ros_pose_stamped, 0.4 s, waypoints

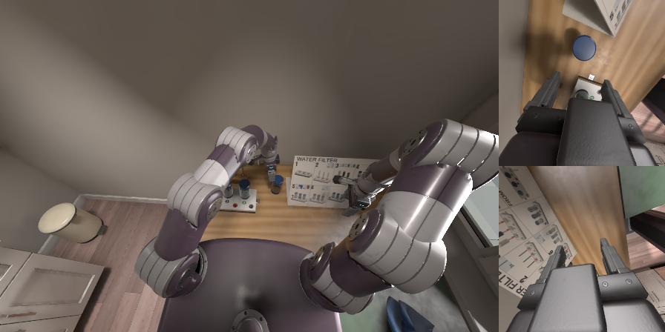R 329 -366 280, 0 0 -100, -98 22 0, 68. L 519 -67 209, 3 -13 -99, -98 -18 0, 80. Base. Camera 16 3 938, 59 4 -81, 7 -100 0
right_pose: {position: {x: 0.3287, y: -0.3657, z: 0.2800}, orientation: {x: -0.626, y: 0.780, z: -0.001, w: 0.002}}
right_gripper: {position: 0.0679}
left_pose: {position: {x: 0.5186, y: -0.0673, z: 0.2093}, orientation: {x: 0.766, y: -0.639, z: 0.051, w: 0.041}}
left_gripper: {position: 0.0797}
base: {forward: 0.0000, left: 0.0000, turn_left: 0.000}

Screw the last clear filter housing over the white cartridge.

right_pose: {position: {x: 0.3286, y: -0.3655, z: 0.2800}, orientation: {x: -0.623, y: 0.782, z: -0.002, w: 0.003}}
left_pose: {position: {x: 0.5326, y: -0.1183, z: 0.1812}, orientation: {x: 0.854, y: -0.512, z: 0.079, w: 0.044}}
base: {forward: 0.0001, left: 0.0000, turn_left: 0.000}
